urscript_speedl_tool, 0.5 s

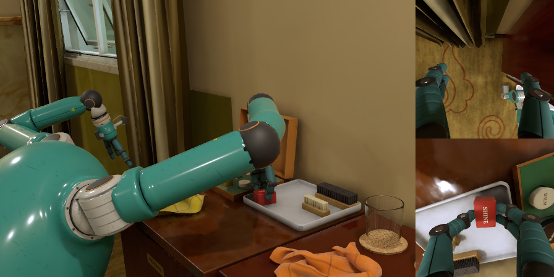R 121 483 1202, 0 100 0, -27 0 96, 31, tips 0 -23 145, 12 25 146, -12 25 146. L -339 479 1594, 29 94 17, 51 0 -86, 126, tips 0 75 145, 12 -74 147, -12 -74 147. Base. Camera 520, -2 26 97, 100 7 0

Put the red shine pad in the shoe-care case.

speedl(in_tool([0.000, 0.000, -0.012, 0.00, 0.00, 0.00]), a=5) # right
rq_move(222) # right
set_thumb([0.000, 0.000, 0.000]) # right
set_index([0.000, 0.000, 0.000]) # right
set_middle([0.000, -0.003, -0.001]) # right
speedl(in_tool([0.000, 0.000, 0.000, 0.00, 0.00, 0.00]), a=5) # left
rq_move(0) # left
set_thumb([0.000, 0.000, 0.000]) # left
set_index([0.000, 0.000, 0.000]) # left
set_middle([0.000, 0.000, 0.000]) # left
set_base([0.000, 0.000, 0.000])
